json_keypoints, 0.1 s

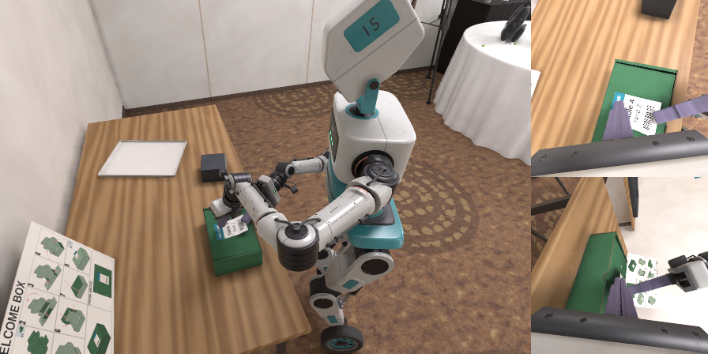R 431 131 100, 52 81 -28, 32 12 94, 0. L 511 167 114, 33 -19 -92, -71 -69 -11, 0. Base. Camera 301 887 953, 6 -76 -65, -100 -7 0
{"right": {"points": [368.2, 33.9, 133.9, 427.5, 129.4, 90.8, 434.0, 131.9, 109.8]}, "left": {"points": [472.2, 190.1, 225.1, 504.3, 159.9, 113.1, 518.6, 173.7, 115.2]}, "base": [0.0, 0.0, 0.000]}

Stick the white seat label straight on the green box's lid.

{"right": {"points": [367.8, 33.5, 133.3, 427.0, 129.1, 90.2, 433.4, 131.5, 109.0]}, "left": {"points": [471.1, 190.6, 211.0, 503.5, 160.2, 99.0, 517.8, 174.0, 101.2]}}
